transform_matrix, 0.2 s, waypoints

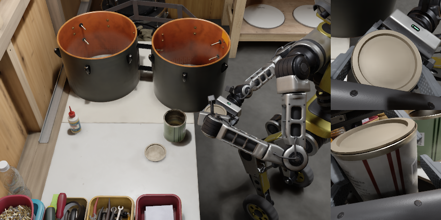R 226 384 60, -4 98 -17, 100 4 0, 110. L 227 375 100, 41 -67 -63, -85 -53 0, 91. Camera -286 1159 1164, 47 -47 -75, -70 -71 0
right matrix: -0.009 0.999 -0.035 0.226 0.174 0.036 0.984 0.384 0.985 0.002 -0.174 0.060; gripper: 0.110
left matrix: 0.331 -0.851 0.408 0.227 -0.530 -0.526 -0.665 0.375 0.781 0.004 -0.625 0.100; gripper: 0.091

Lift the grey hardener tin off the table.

right matrix: -0.010 0.999 -0.035 0.226 0.170 0.036 0.985 0.384 0.985 0.004 -0.171 0.060
left matrix: 0.324 -0.854 0.406 0.228 -0.530 -0.520 -0.670 0.372 0.784 0.002 -0.621 0.100; gripper: 0.081
